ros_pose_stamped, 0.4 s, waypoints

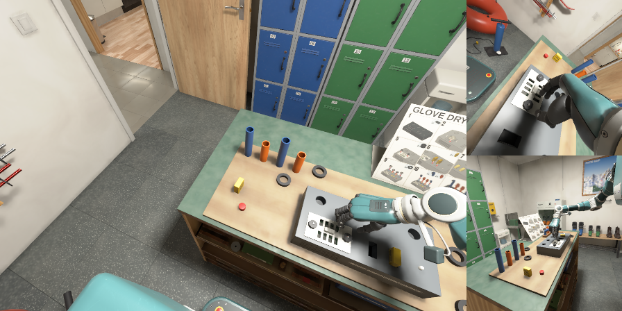R 449 -196 136, 1 -1 -100, 2 100 -1, 32, tips 16 23 124, 24 70 125, 7 71 125, -10 41 64, -22 39 58. Base. Camera 122 25 732, 56 25 -79, 40 -92 0
pose: {position: {x: 0.4493, y: -0.1959, z: 0.1364}, orientation: {x: 0.008, y: 1.000, z: -0.003, w: 0.005}}
gripper: {position: 0.0323}
thumb: {thumb_x: 0.0155, thumb_y: 0.0230, thumb_z: 0.1245}
index: {index_x: 0.0244, index_y: 0.0700, index_z: 0.1249}
middle: {middle_x: 0.0066, middle_y: 0.0706, middle_z: 0.1251}
ring: {ring_x: -0.0101, ring_y: 0.0410, ring_z: 0.0639}
little: {little_x: -0.0217, little_y: 0.0391, little_z: 0.0581}
base: {forward: 0.0000, left: 0.0000, turn_left: 0.000}

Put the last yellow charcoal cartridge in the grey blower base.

pose: {position: {x: 0.4712, y: -0.0325, z: 0.1301}, orientation: {x: 0.028, y: 1.000, z: -0.003, w: 0.003}}
gripper: {position: 0.0328}
thumb: {thumb_x: 0.0155, thumb_y: 0.0231, thumb_z: 0.1245}
index: {index_x: 0.0243, index_y: 0.0701, index_z: 0.1248}
middle: {middle_x: 0.0066, middle_y: 0.0707, middle_z: 0.1250}
ring: {ring_x: -0.0101, ring_y: 0.0400, ring_z: 0.0656}
little: {little_x: -0.0216, little_y: 0.0392, little_z: 0.0590}
base: {forward: 0.0000, left: -0.0001, turn_left: 0.000}
